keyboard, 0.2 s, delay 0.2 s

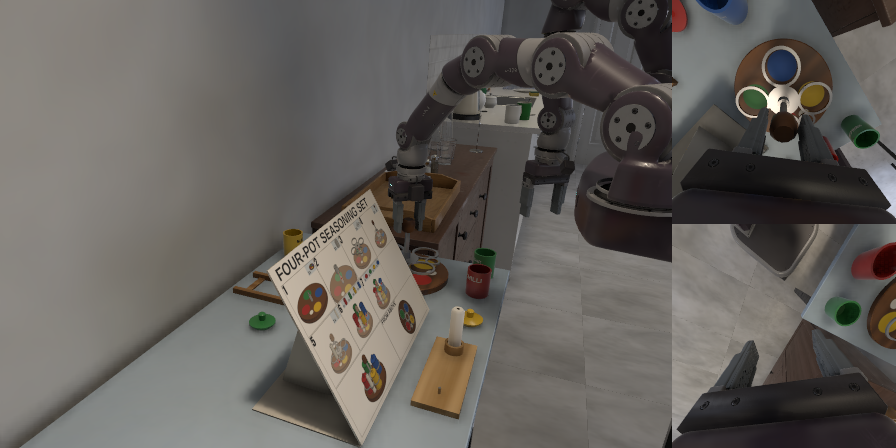R 509 410 1142, 0 100 0, -97 0 -24, 76. L 180 446 1118, 1 100 0, 97 0 25, 43. Base. Camera 582, 0 37 93, 100 -1 0

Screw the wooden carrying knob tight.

L> x12
